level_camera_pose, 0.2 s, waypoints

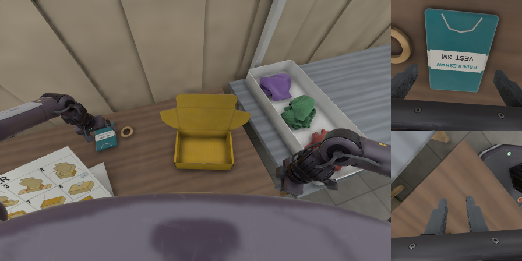R 309 618 132, 0 100 -1, -34 -1 -94, 26. L -471 703 396, -7 98 18, -93 0 -36, 110. Base. Head 0 60. Camera 1537, 0 87 50, 100 0 0
R577654283500600499466499406026 L382676349493598518407500464110 B500500500 E500500

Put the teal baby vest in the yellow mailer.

R577655283500600499466499406027 L382683349493598518407500464110
